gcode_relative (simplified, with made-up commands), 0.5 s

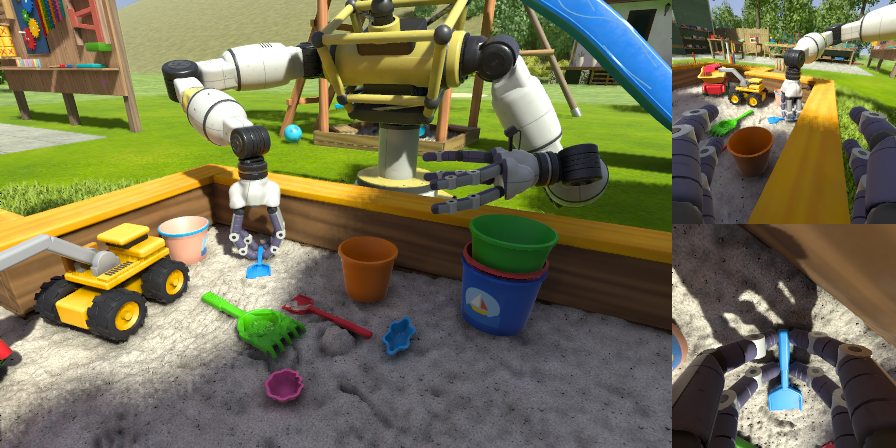R 731 -192 73, 0 -1 -100, -58 81 0, 14, tips 29 -20 234, 29 20 234, -29 21 233, -29 -20 233. L 607 302 333, 33 -93 -15, -94 -34 4, 202, tips 29 117 235, 29 -117 234, -29 -117 234, -29 117 234. Camera 1529 501 599, -81 -43 -39, -47 88 0

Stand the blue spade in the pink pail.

T1 G91 G1 X1.6 Y-1.6 Z31.1 A-0.2 B-0.3 C1.0 S0.6
T1 M100 (index) 0.0 0.3 1.0
T1 M100 (ring) 0.0 -1.3 0.2
T2 G91 G1 X0.0 Y-0.1 Z0.0
